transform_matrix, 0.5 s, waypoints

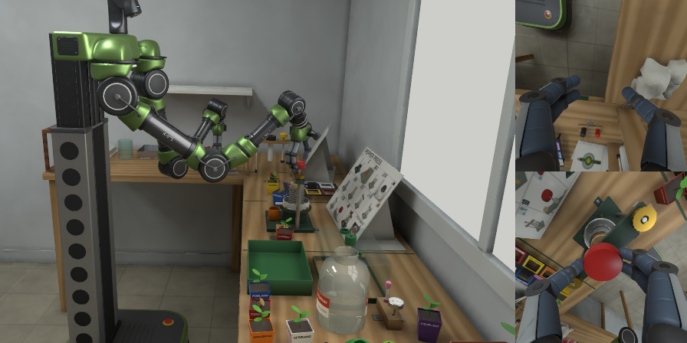R 671 -7 1037, -1 0 -100, -64 -77 1, 45, tips 0 -30 144, 12 31 146, -12 32 146. L 332 546 943, 0 0 -100, -4 100 0, 60, tips 0 39 145, 12 -38 147, -12 -38 146. Base. Camera 490 -1621 1451, 2 96 -27, 100 -1 3
right matrix: 0.770 -0.638 -0.012 0.671 -0.638 -0.770 -0.002 -0.007 -0.008 0.009 -1.000 1.037; gripper: 0.045; thumb: 0.000 -0.030 0.144; index: 0.012 0.031 0.146; middle: -0.012 0.032 0.146
left matrix: -0.999 -0.038 0.003 0.332 -0.038 0.999 -0.001 0.546 -0.003 -0.002 -1.000 0.943; gripper: 0.060; thumb: 0.000 0.039 0.145; index: 0.012 -0.038 0.147; middle: -0.012 -0.038 0.146
base: 0.000 0.000 0.000

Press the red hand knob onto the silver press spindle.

right matrix: 0.770 -0.638 -0.022 0.669 -0.638 -0.770 -0.001 -0.007 -0.016 0.015 -1.000 1.024; gripper: 0.030; thumb: 0.000 0.014 0.121; index: 0.012 -0.007 0.131; middle: -0.012 -0.007 0.131
left matrix: -1.000 -0.027 0.004 0.333 -0.027 1.000 -0.001 0.545 -0.004 -0.001 -1.000 0.943; gripper: 0.061; thumb: 0.000 0.039 0.146; index: 0.012 -0.038 0.146; middle: -0.012 -0.039 0.146
